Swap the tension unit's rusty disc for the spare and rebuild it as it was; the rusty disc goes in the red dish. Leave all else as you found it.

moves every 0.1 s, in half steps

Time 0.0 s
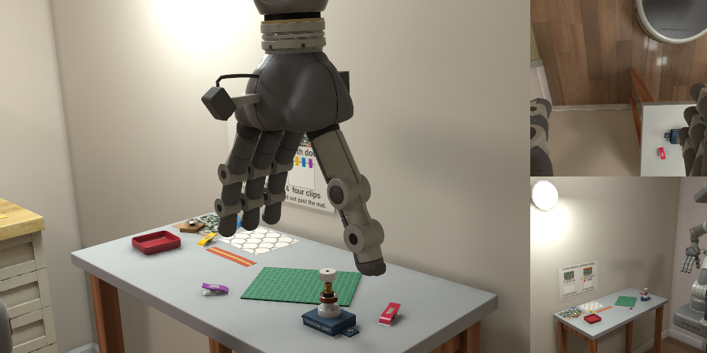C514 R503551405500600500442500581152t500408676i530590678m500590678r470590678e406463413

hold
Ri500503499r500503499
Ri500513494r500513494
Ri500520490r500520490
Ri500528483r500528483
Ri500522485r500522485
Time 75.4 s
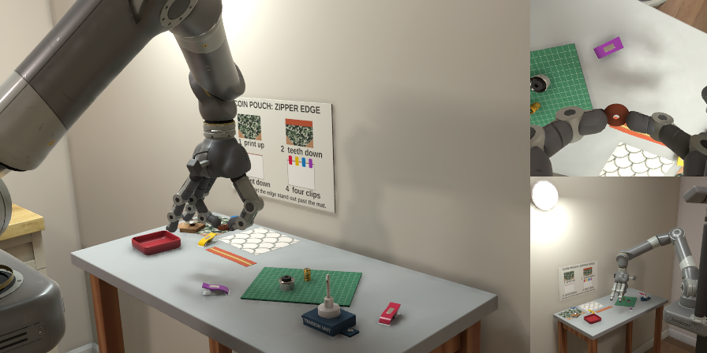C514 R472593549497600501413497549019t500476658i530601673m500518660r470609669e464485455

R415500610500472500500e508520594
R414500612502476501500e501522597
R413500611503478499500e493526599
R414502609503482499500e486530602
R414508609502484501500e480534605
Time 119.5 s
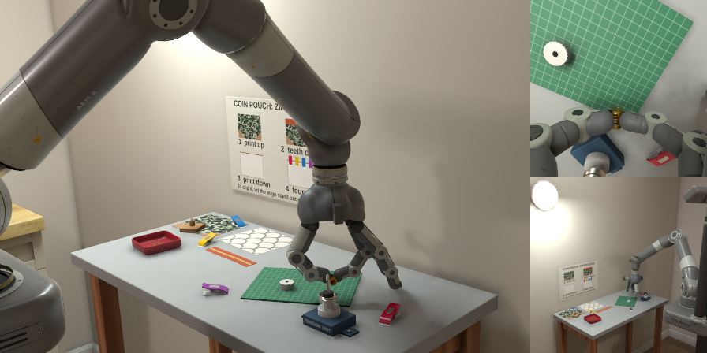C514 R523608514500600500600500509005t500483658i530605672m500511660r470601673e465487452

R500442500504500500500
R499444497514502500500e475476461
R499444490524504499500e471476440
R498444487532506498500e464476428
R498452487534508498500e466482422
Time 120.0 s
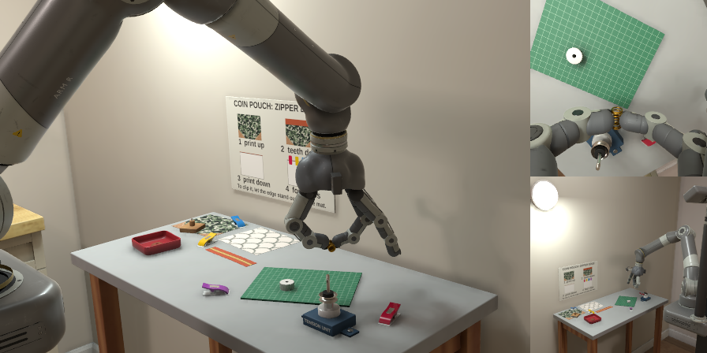C514 R522592513502599517600497506005t500483658i530604672m500511660r470600674e457480440

R498468485537506497500
R498484480539506498500
R498496477539506498500t500504499m500495498
R496502476537506497500
R495504474537506497500
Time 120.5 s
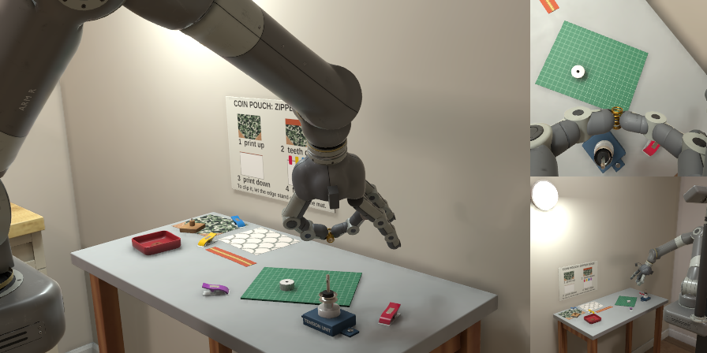C514 R521587508507587549600493498005t500483658i530604672m500511660r470600674e451482416

R495504471539506498500
R497504467539506498500
R495502466537506497500
R494504468537506497500
R493504470539506498500
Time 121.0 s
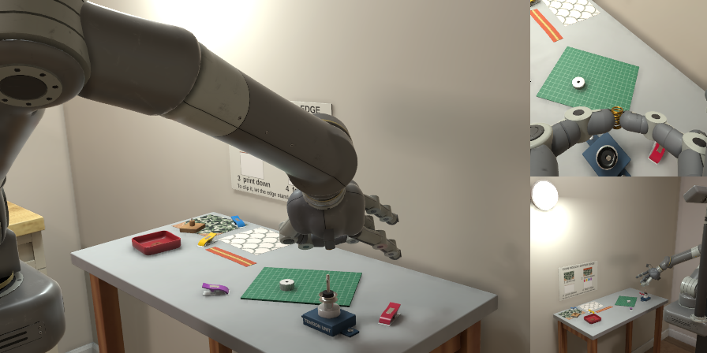C514 R520588500513565575599492490004t500484658i530604672m500511661r470600674e446503386

R495504471538506500500
R495504474536506499500
R495504478537506497500
R494506482534506498500
R497506486527506498500
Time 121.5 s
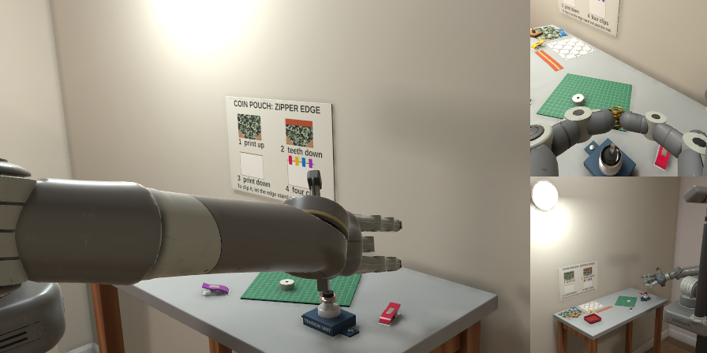C514 R519588494518538591598495483004t500484658i530604672m500511661r470600674e436536366

R498504492523504498500e478578479
R497504493524502499500e487536490
R497504493526504500500e495508497
R500504493527506498500e500510500
R499506494525506497500e500530500
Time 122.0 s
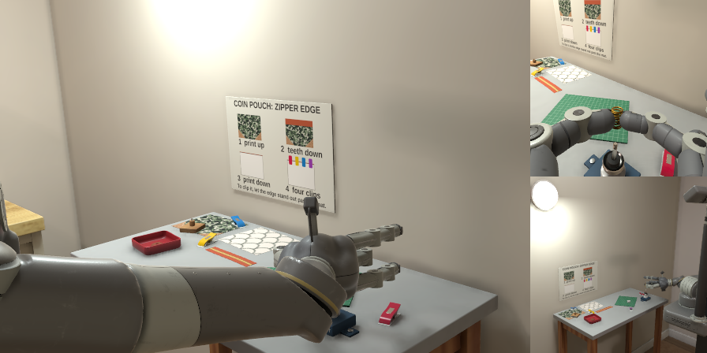C514 R518588492522515596597498478004t500484658i530604672m500511661r470600674e433547363

R500512496525504497500e498544496
R499516497517502499500e503536499
R500520500e508514503
R499518502e507508504
R499514502e505508503
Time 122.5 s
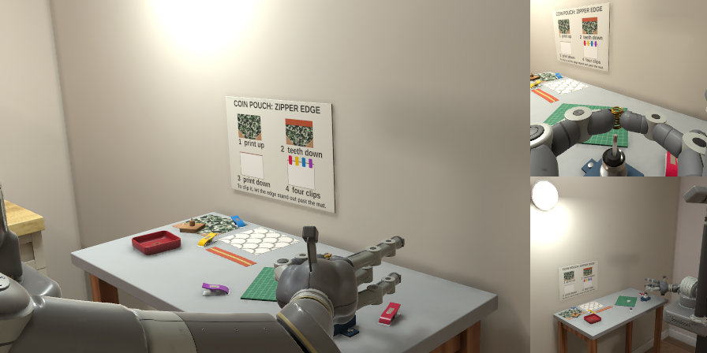C514 R518592491525500597597500475004t500484658i530604672m500511661r470600674e434554363

R500510500e502506501
hold
hold
hold
hold
R498498499
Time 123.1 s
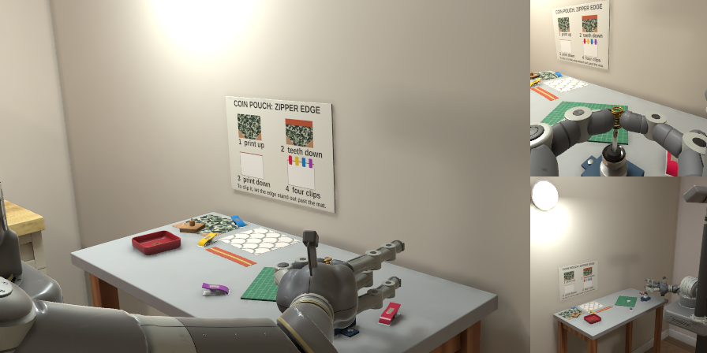C514 R518594491525500597597500475004t500484658i530604672m500511661r470600674e434555363

R496500495
hold
R498502499
R499504502
R500504500
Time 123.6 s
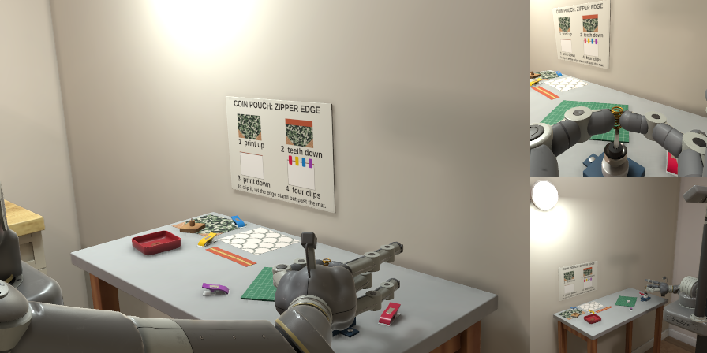C514 R518594490525500597597500475004t500484658i530604672m500511661r470600674e433555363

R500506500
R500506500
R500506500
R500506500
R499506502
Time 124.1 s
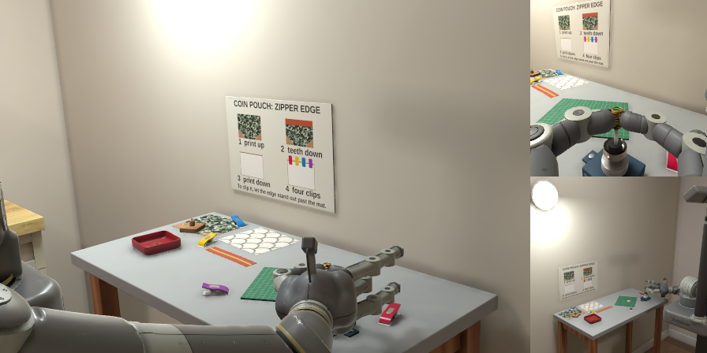C514 R518596490525500597597500475004t500484658i530604672m500511661r470600674e434556363

hold
R500500500
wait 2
R500502500
R500506500t500503498m500494496
R500510500
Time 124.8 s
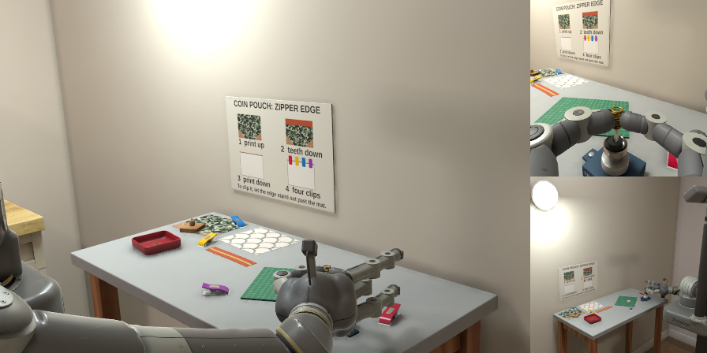C514 R518597490525500597597500475004t500484658i530604672m500511661r470600674e434556363

R500510500
R500510500
R500510500
R500508500
R500508500
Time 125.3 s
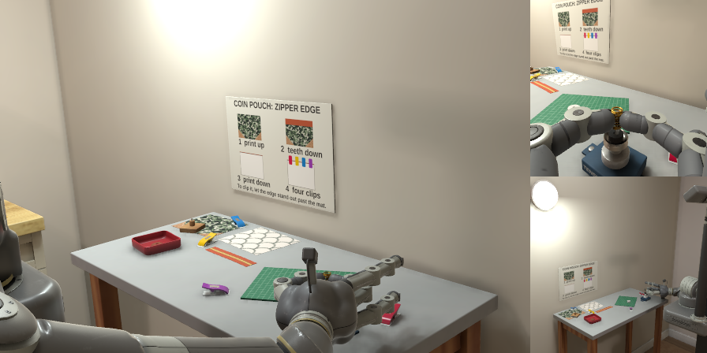C514 R518600490525500597597500475005t500484658i530604672m500511660r470600674e434558363

R500510500
R500510500
R499508502
R499506502
hold
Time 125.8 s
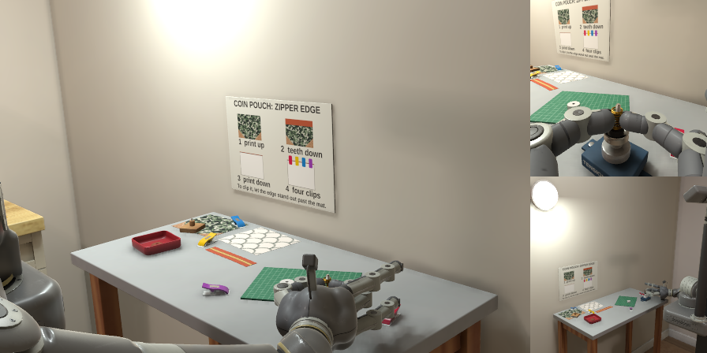C514 R518602490525500597597500475005t500484658i530604672m500511660r470600674e434560363

hold
Rm500495497
Rt500501500m500498499
Rt500499500m500501500
Rt500498500m500502500
Rt500497500m500503500
Rt500496500m500504500
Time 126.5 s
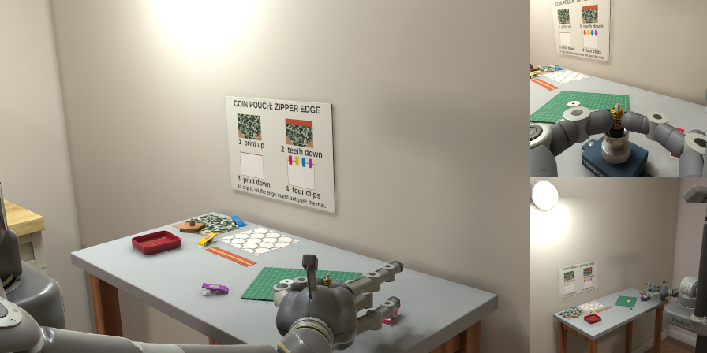C514 R518602490525500597597500475008t500482658i530604672m500513660r470600674e434560363

Rt500491500i500507495m500510500r500509495
Ri500513491m500511500r500517490
Ri500514490r500519488
Ri500513490r500514489
Ri500509493r500508493
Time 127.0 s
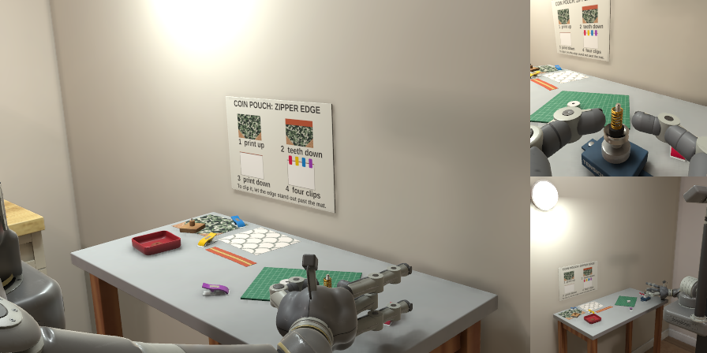C514 R518602490525500597597500475028t500474658i530618662m500525660r470620661e434560363

Rt500499500r500504496
Ri500503497r500503497
R500494500r500506495
R500486500
R500472500r500507493
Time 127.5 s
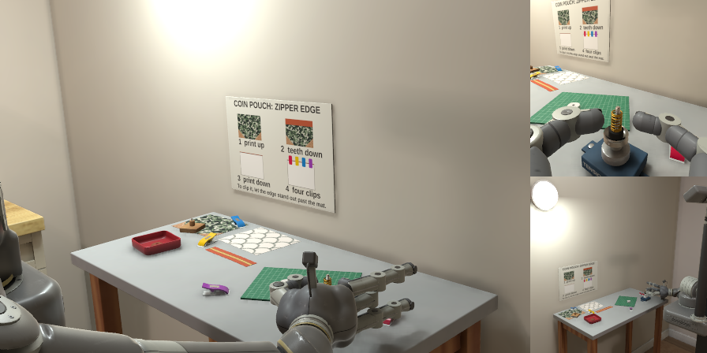C514 R518601490525500597597500475030t500473658i530624657m500525661r470620661e434559363

R500458500r500503497
R500450500r500502498
R500448500r500504496
R499458502493500500500
R499470502483498501500
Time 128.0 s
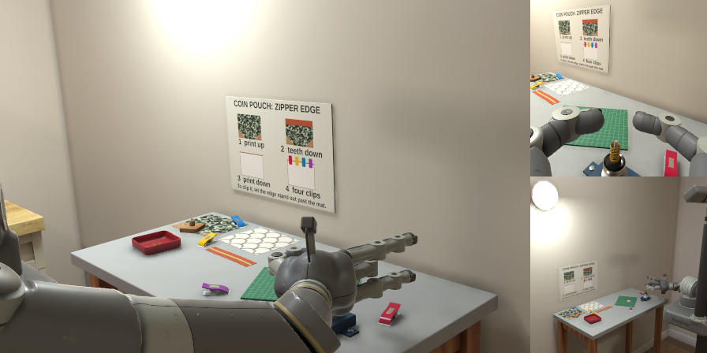C514 R518589490525501597597500475030t500472658i530624657m500525661r470622660e433548362

R499480506473496502500r500503497
R498490511465496504500
R493494515462494505500
R494496517462494505500
R494496522462496505500r500503497
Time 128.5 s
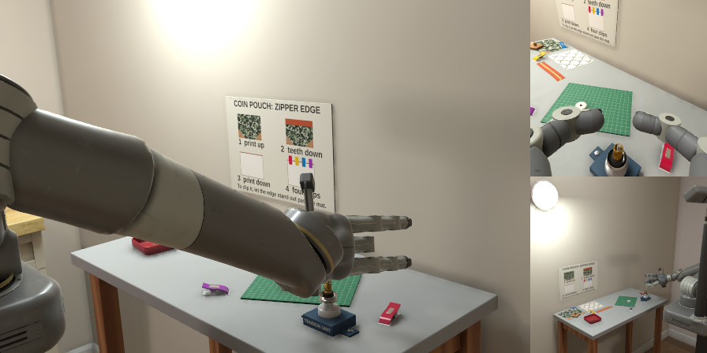C514 R517586493520534592598496480030t500472658i530624657m500525661r470621660e437514374

R491494525460496504500
R488494528461494506500
R488498530461494506500r500503497
R488498535462494505500
R486496538462494505500
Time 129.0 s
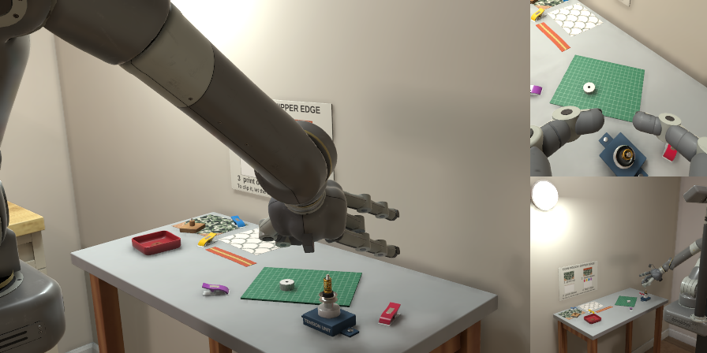C514 R514586501513566574599495486030t500472658i530624657m500525661r470619662e440482403

R486496538460494504500r500503497
R487494537459494505500e483440630
R488494535459494505500r500503497e487462608
R490496531460494504500r500507494e497476585
R490498527460496504500e503486575
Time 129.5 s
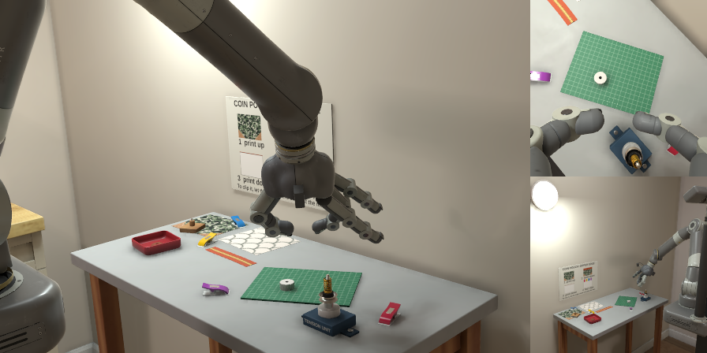C514 R510585509507587548600496493030t500472658i530624657m500525661r470617663e437468434

R492500524460496504500r500508493
R495500520462494505500r500503497
R494498517462494505500
R496500514462496505500
R498500511467496503500
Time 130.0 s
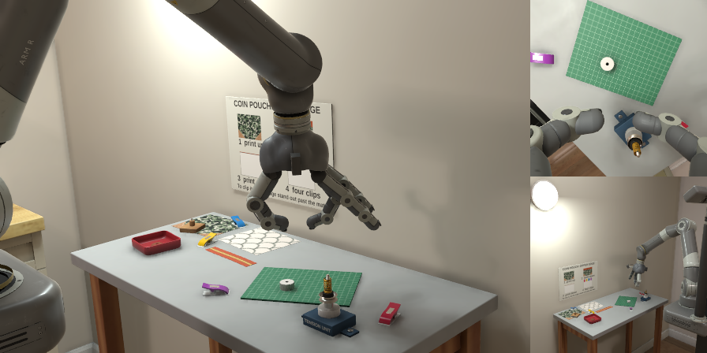C514 R508585514502599511600499499030t500472658i530624657m500525661r470624657e441468452

R499502506475496503500
hold
hold
hold
hold
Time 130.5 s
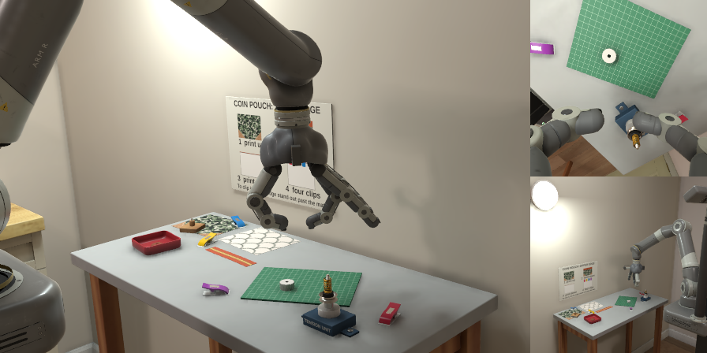C514 R508585515500600500600500501030t500472658i530624657m500525661r470625657e443469457

hold
R500500500
Rt500495505m500505504
Rt500480515m500523515
Rt500457520m500546519
Rt500444513m500551513
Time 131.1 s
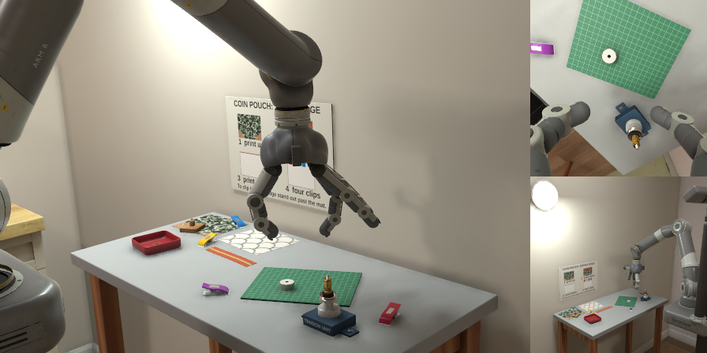C514 R508585515500600500600500501089t500446676i530624657m500558679r470625657e443469457

Rt500454504m500542503
Rm500523498
Rt500488497m500510498
hold
Rt500500499m500499499
R499500502500492500500t500509500m500490500
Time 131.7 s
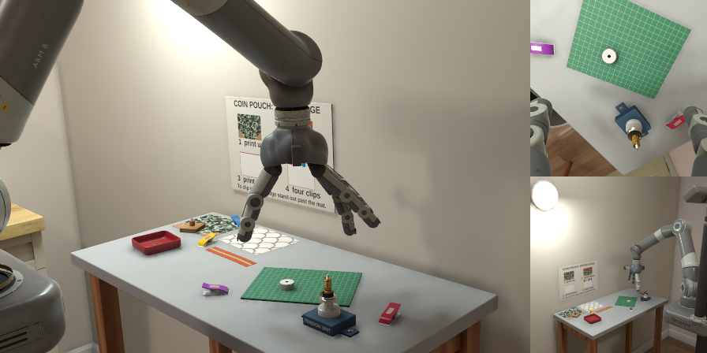C514 R508585515500600500600500501152t500409676i530624657m500589678r470625657e443469457

R498500503500482500500t500511500m500489500
R497500505500464500500t500511500m500489500
R497500508500446500500t500509499m500490499
R495500511500430500500t500507499m500489499e515508488
R494500513500422500500t500506499m500489499e517510484
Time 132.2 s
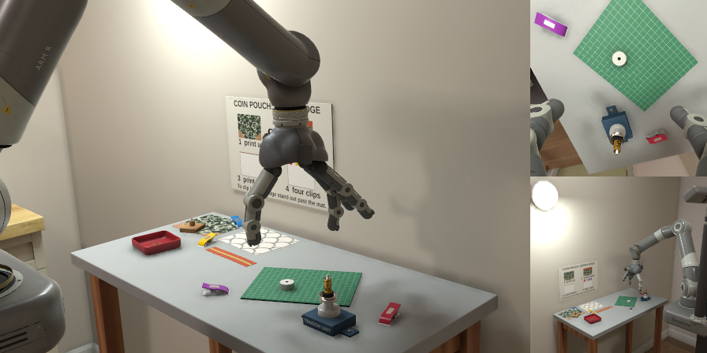C514 R507585517500600500591500542124t500424676i530624657m500571678r470625657e445470455

R495500516500418500500t500506500m500488500
R492500521500414500500t500507500m500487501
R491500523500414500500t500508500m500487501
R491500523500414500500t500509500m500488500
R492500521500414500500t500509500m500489500e521514489
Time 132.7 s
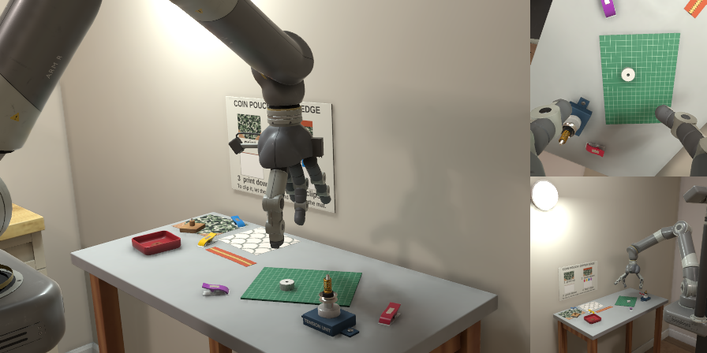C514 R505585522500600500530500595096t500433676i530624657m500553678r470625657e449473453

R492500521500414500500t500509500m500488500e522514488
R491500518500416500500t500509500m500488500e520514491
R495500516500420500500t500510500m500488500
R495502511500430500500t500510500m500488500
R496504510500442500500t500510500m500495500
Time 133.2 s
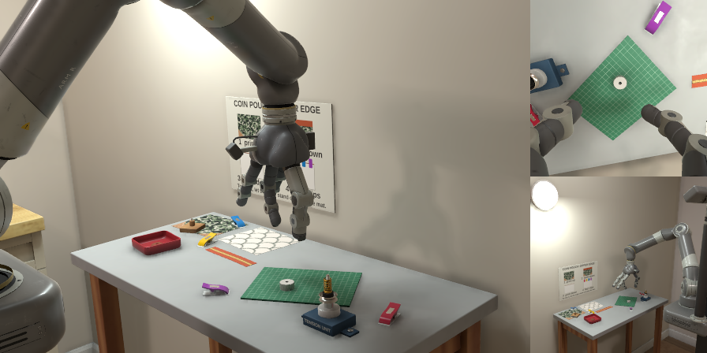C514 R503585527500600500460500592070t500445676i530624657m500537678r470625657e454477451

R496510507500458500500t500511500m500494500
R499518506500474500500t500512500m500496500
R501528503500488500500t500512500
R500540500t500512500
R498546499t500501499m500497499
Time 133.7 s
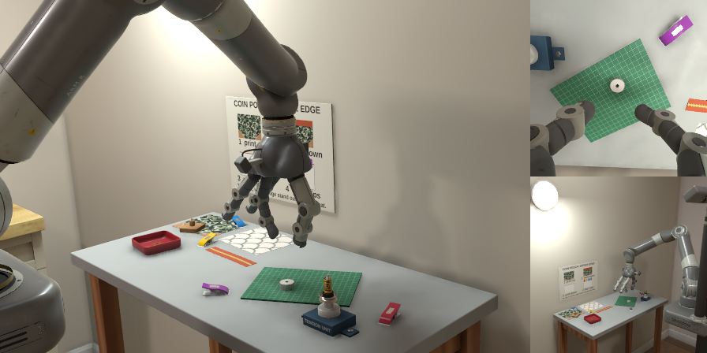C514 R503592528500600500435500576045t500462676i530624657m500529678r470625657e459480451

R498548499t500503499i500496504m500493498r500495504
R501550498t500505500i500501500m500500499r500501500e523522500
R500548500t500505500i500499501m500497500r500499501e523524500
R500538500t500506499i500496503m500496499r500494505
R500522500t500501500i500501499m500502501r500501499
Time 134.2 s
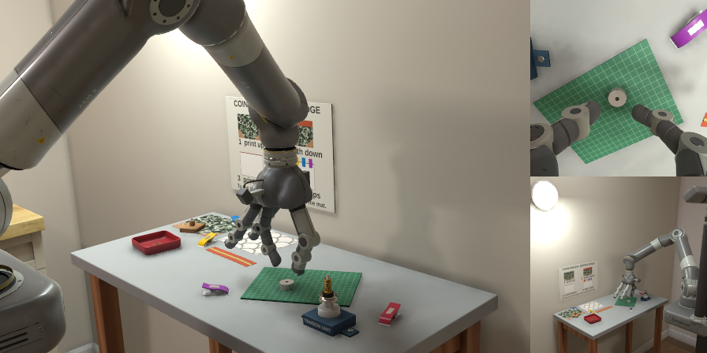C514 R503605528500600500436500576035t500467676i530621661m500525677r470622659e464486452

R500510500t500502500i500505496m500504501
Ri500507494
hold
Ri500501499
hold
R498506499
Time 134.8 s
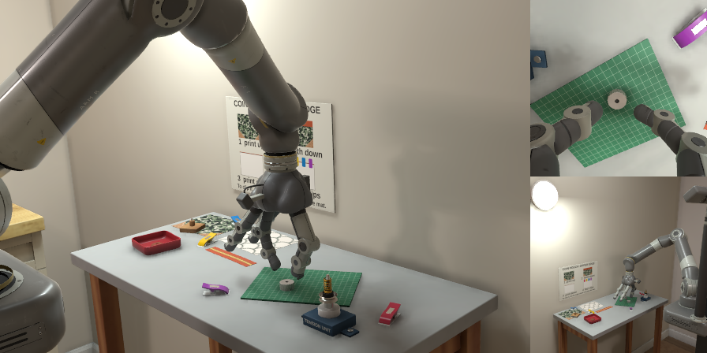C514 R503606528500600500436500576036t500469676i530624657m500528678r470624657e465486452

R499512497
R501520498
R501526498
R500524500
R500518500
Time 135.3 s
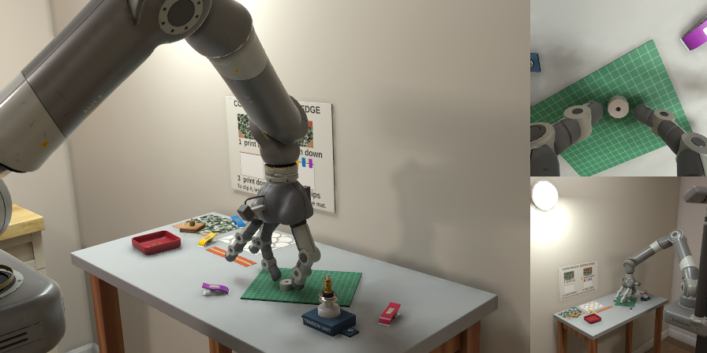C514 R503612528500600500436500576036t500469676i530624657m500528678r470624657e467489453

R499510502
hold
hold
hold
Rt500506500m500495500
Rt500509500
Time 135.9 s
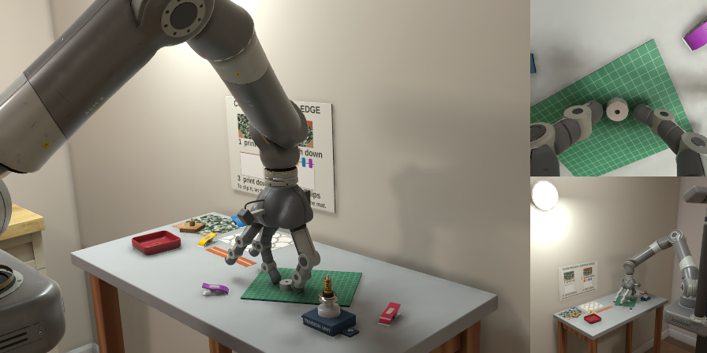C514 R503613528500600500436500576035t500470676i530624657m500528678r470624657e467489454

Rt500504500m500495500
Rt500504500m500495500
Rt500500501m500499500
Rt500503499i500498501m500495498r500499501
Rt500507498i500495504m500490497r500494505
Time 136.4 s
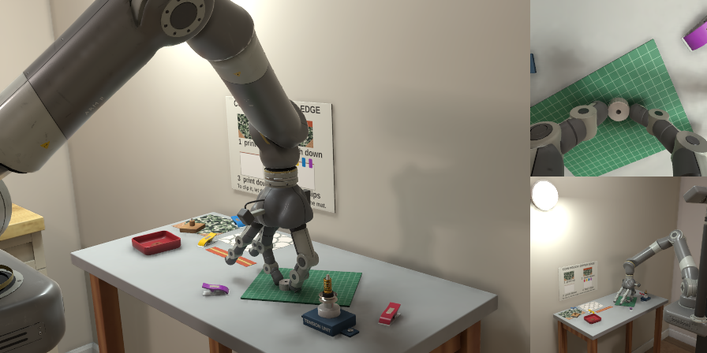C514 R503613528500600500436500576023t500476676i530624658m500522678r470624657e467489454

Rt500510497i500493506m500487496r500493506
Ri500492506r500492506
Ri500492506r500492506
Ri500492506r500492506
Ri500492505m500488496r500492505
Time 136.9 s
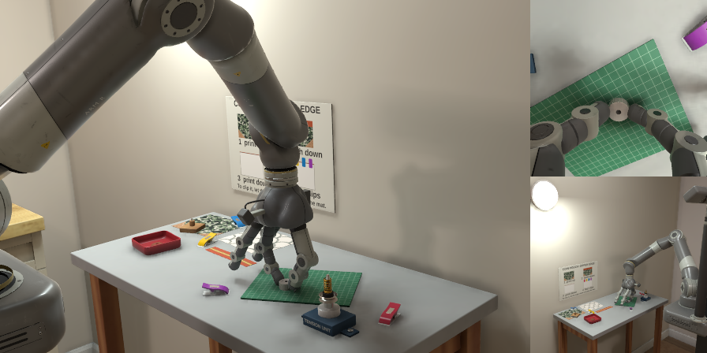C514 R503613528500600500436500576019t500478675i530613666m500520677r470613666e467489454

Ri500492505r500492505
R500498500i500492505r500492505
R500490500i500492505r500492505
R500476500i500492505r500492504
R500460500i500494503r500492504
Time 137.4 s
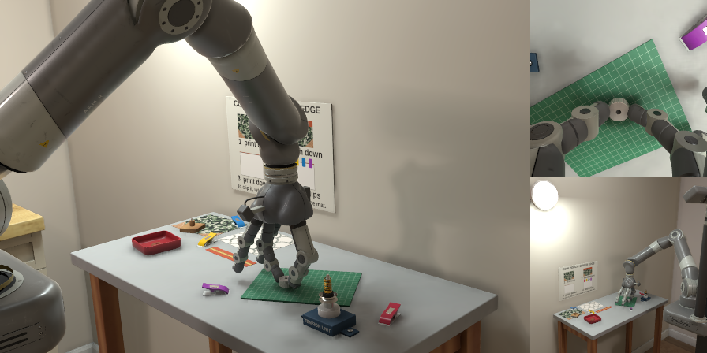C514 R503610528500600500436500576019t500478675i530601674m500520677r470601673e466488453

R501446494500496500500
R506438483500486500500
R512436465500472500500i500498501r500498501e478478460
R525442440500450500500
R531452423499434502500
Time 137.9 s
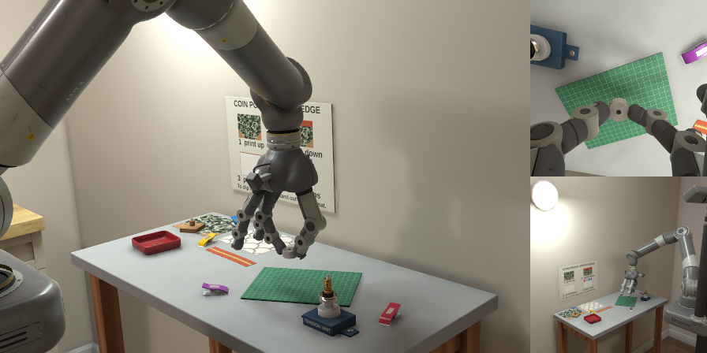C514 R506594520501600500420500559019t500478675i530596676m500520677r470595676e459481444

R533468417499426502500e496510422
R533482417500424500500e516540402
R536492416500424500500e519550401
R537498414500426500500e507540420
R529504431500440500500e498522447
